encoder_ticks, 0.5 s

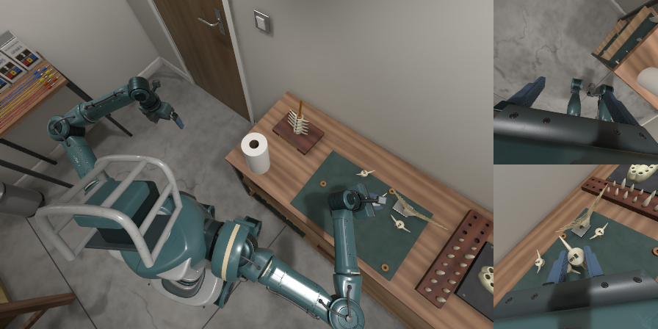R joints 102 108 -105 121 -142 81 83, 341 -616 144, 32 -67 -67, -90 -43 -1, 31. L joints 118 50 -98 106 111 -98 57, 418 214 252, 0 0 -100, 0 -100 0, 110. Torso joints 251. Base. Camera 63 -352 1032, 31 24 -92, 30 -94 -14
3211,3272,855,3426,432,2966,2996,31,3395,2612,933,3258,3316,932,2696,110,251,0,0,2048

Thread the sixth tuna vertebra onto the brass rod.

3230,3193,943,3453,540,2926,2834,26,3395,2612,933,3258,3316,933,2696,110,251,0,0,2048
